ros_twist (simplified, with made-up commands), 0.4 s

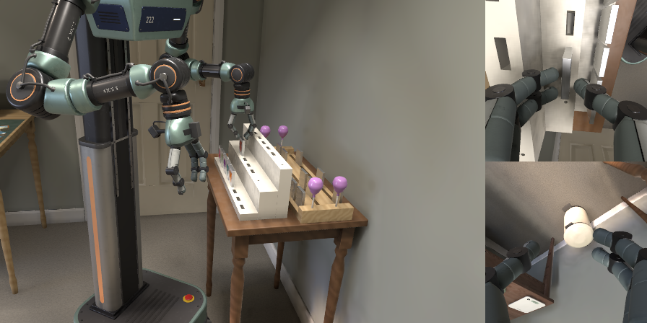R 411 -338 265, 21 0 -98, 0 100 0, 56, tips 0 -37 145, 12 36 146, -12 36 146. L 274 292 178, 5 3 -100, -81 -59 -6, 16, tips 0 17 146, 12 -16 147, -12 -16 147. Base. Camera 809 -1025 630, -34 86 -37, 92 39 6

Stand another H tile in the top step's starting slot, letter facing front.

right_twist: {linear: {x: 0.000, y: 0.000, z: 0.000}, angular: {x: 0.00, y: 0.00, z: 0.00}}
right_gripper: {position: 0.057}
right_thumb: {thumb_x: 0.000, thumb_y: 0.000, thumb_z: 0.000}
right_index: {index_x: 0.000, index_y: 0.000, index_z: 0.000}
right_middle: {middle_x: 0.000, middle_y: 0.000, middle_z: 0.000}
left_twist: {linear: {x: 0.038, y: 0.106, z: 0.077}, angular: {x: 0.03, y: 0.07, z: -1.33}}
left_gripper: {position: 0.021}
left_thumb: {thumb_x: 0.000, thumb_y: 0.003, thumb_z: 0.000}
left_index: {index_x: 0.000, index_y: -0.005, index_z: 0.000}
left_middle: {middle_x: 0.000, middle_y: -0.005, middle_z: 0.000}
cmd_vel: {linear: {x: 0.000, y: 0.000}, angular: {z: 0.000}}
